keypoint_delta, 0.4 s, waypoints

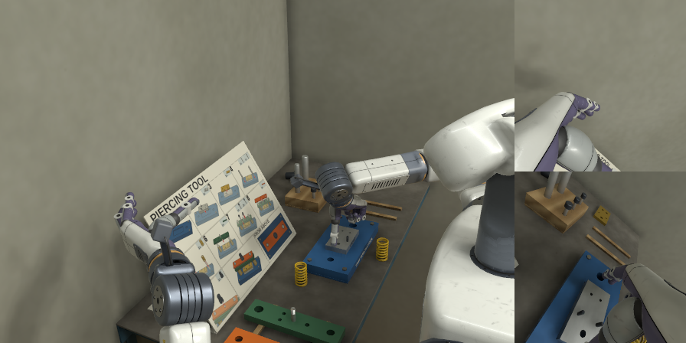R 177 747 1126, 0 100 0, 48 0 88, 96, tips 15 -16 122, 22 113 121, 4 113 124, -10 40 66, -21 39 59. L -194 436 772, 21 -13 97, 98 -2 -22, 96, tips 15 12 123, 21 -106 124, 4 -106 125, -13 -107 122, -28 -104 102. Base. Camera 1632, -3 45 89, 100 6 0

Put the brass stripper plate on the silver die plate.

R565471626503500497496501500t500500500i500500500m500500500r500500499l500500500
